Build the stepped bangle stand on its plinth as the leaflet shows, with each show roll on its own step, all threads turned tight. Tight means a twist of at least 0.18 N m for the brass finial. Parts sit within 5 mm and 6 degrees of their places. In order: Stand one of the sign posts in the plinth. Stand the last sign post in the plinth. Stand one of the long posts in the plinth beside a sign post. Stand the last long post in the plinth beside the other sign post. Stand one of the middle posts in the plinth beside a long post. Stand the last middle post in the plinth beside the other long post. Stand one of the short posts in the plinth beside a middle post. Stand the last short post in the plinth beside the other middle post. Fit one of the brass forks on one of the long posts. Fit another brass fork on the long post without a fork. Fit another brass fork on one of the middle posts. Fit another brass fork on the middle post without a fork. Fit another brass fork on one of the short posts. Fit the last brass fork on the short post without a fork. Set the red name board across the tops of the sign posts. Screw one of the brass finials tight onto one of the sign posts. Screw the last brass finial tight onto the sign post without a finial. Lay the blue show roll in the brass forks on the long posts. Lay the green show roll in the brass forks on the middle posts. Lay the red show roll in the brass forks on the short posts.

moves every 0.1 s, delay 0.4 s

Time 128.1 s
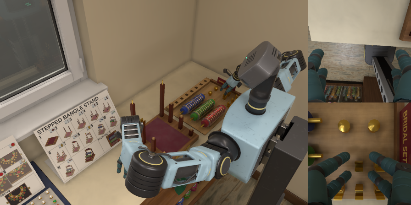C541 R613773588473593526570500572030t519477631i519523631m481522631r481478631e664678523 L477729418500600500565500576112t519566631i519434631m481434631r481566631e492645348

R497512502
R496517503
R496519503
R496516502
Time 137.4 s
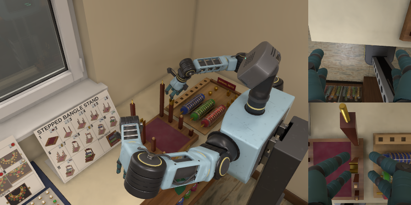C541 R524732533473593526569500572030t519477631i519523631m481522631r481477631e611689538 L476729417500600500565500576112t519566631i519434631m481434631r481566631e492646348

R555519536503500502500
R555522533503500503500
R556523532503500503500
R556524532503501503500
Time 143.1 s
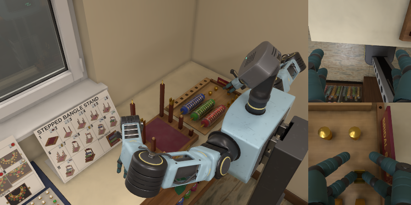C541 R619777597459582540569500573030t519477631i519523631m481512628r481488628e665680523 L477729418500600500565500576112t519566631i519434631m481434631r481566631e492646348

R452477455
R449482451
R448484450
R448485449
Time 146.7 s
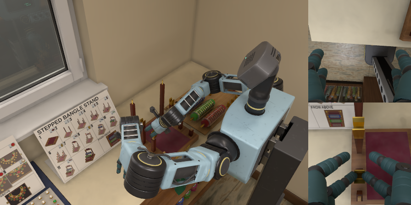C541 R495746478459582540570500572030t519477631i519523631m481511628r481488628e570699513 L476729417500600500565500576112t519566631i519434631m481434631r481566631e492645348

hold
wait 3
R499502501
R497504501
R497505500
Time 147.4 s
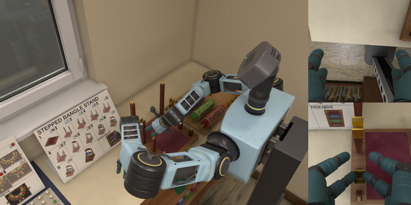C541 R496746478459582540569500572030t519477631i519523631m481511628r481488628e570699513 L476729417500600500565500576112t519566631i519434631m481434631r481566631e492645348

R499504500
R501505500
R501506500
R502509500
R502510500
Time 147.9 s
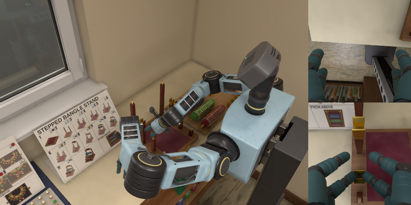C541 R495747478459582540569500572030t519477631i519523631m481511628r481488628e570699513 L476729417500600500565500576112t519566631i519434631m481434631r481566631e492645348

hold
hold
hold
R501501500m500506500r500494500
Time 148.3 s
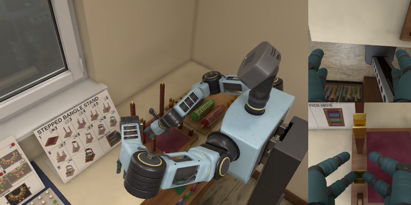C541 R494750478459582540569500572030t519477631i519523631m481511628r481488628e570700512 L476729417500600500565500576112t519566631i519434631m481434631r481566631e492645348

Rm500505499r500495499
hold
Rm500505498r500495498
Rm500508501r500492501
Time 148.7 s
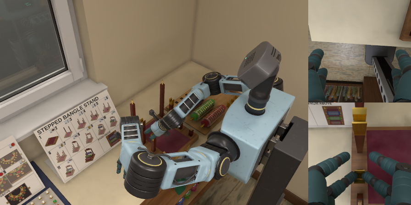C541 R495751478459582540569500572030t519477631i519523631m481511628r481488628e570701512 L476729417500600500565500576112t519566631i519434631m481434631r481566631e492645348

Rm500506503r500494503
Rm500502502r500499502
Rm500500502r500500502
Rm500500502r500500502
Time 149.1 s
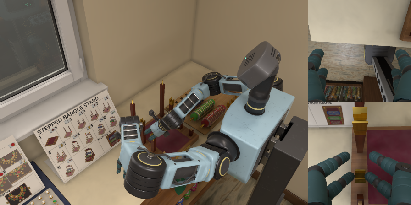C541 R494752478459582540569500572030t519477631i519523631m481517626r481482627e570701512 L476729417500600500565500576112t519566631i519434631m481434631r481566631e492645348

Rr500499502
Rm500501502
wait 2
R504488498
R508478498
R517472505499500499500
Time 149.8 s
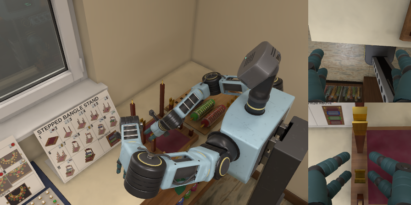C541 R494752478459582540569500572030t519477631i519523631m481522631r481477631e570701512 L476729417500600500565500576112t519566631i519434631m481434631r481566631e492645348

R527473516498501497500
R537482531496501495500
R544491543495500494500
R548497550494500493500
R550499552494500493500
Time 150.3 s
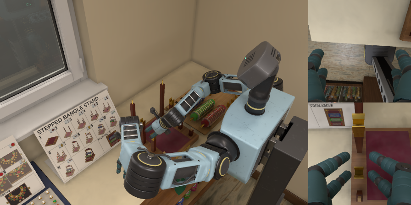C541 R496746478459582539569500572030t519477631i519523631m481523631r481477631e570699514 L476729417500600500565500576112t519566631i519434631m481434631r481566631e492645348

R550500552494501493500
R550501551494501493500
R550501551494501492500
R550501552494500492500
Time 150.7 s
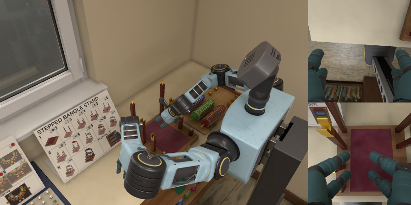C541 R510742490463586535569501572030t519477631i519523631m481523631r481477631e583697526 L476729417500600500565500576112t519566631i519434631m481434631r481566631e492645348

R550500552494500492500
R550501552494500493500
R551503550494501493500
R552505548495501494500
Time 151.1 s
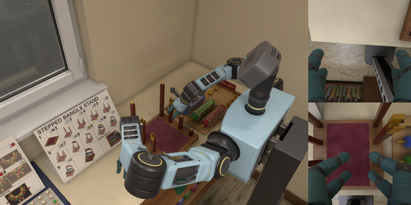C541 R526742507470591529570501572030t519477631i519523631m481523631r481477631e605694536 L476729417500600500565500576112t519566631i519434631m481434631r481566631e492646348

R554509544496500496500
R556514540498500497500
R558518536
R559520533
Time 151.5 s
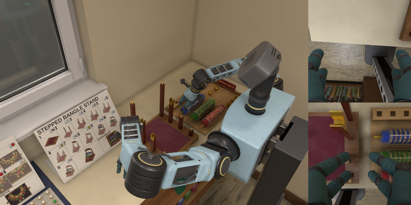C541 R543743524477595522569500572030t519477631i519523631m481523631r481477631e627690538 L476729418500600500565500576112t519566631i519434631m481434631r481566631e492646348

R559521532
R559521531
R559521531
R559521531
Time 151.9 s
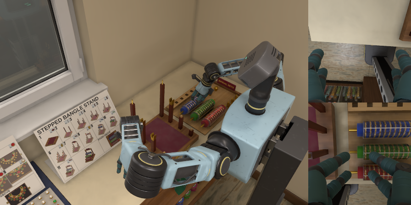C541 R561747538481596518570500572030t519477631i519523631m481523631r481477631e648685533 L476729418500600500565500576112t519566631i519434631m481434631r481566631e492646348

R559522531
R558523532e519488481
R555524532e513493486
R549526531
